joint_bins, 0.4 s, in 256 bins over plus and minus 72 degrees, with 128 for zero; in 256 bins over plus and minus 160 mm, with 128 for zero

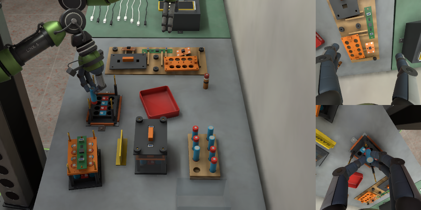R joints -43 -19 127 -34 -95 -114, 311 -75 138, -8 4 -100, -86 50 9, 8, tips 0 -12 145, 12 13 146, -12 13 146. L joints 6 7 106 -40 -101 -113, 502 335 173, 0 0 -100, 9 100 0, 126, tips 0 75 145, 12 -74 147, -12 -74 147. Torso joints 783. Base. Camera 705 -1015 1004, -14 71 -69, 98 19 0

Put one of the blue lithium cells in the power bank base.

128 127 119 128 136 133 0 128 128 128 128 128 128 128 128 128 128 128 128 128 128 128 255 128 128 128 128 128 128 128 128 128 128 128 128 128
